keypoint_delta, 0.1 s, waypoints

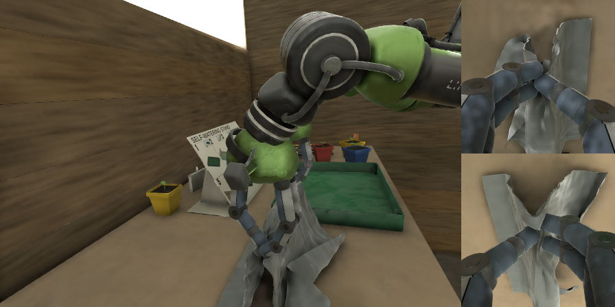R 119 190 542, -1 100 0, 94 1 -35, 0, tips 0 -8 146, 12 10 147, -12 9 147. L 29 191 304, 0 100 0, -86 0 50, 0, tips 0 5 145, 12 -5 146, -12 -7 147. Base. Camera 356, -2 22 98, 100 9 0

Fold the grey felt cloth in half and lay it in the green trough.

R490390510496500502504500498t500527484i500480490m500479489 L489390510502500500502500500t500476485i500519490m500521489 B500500500
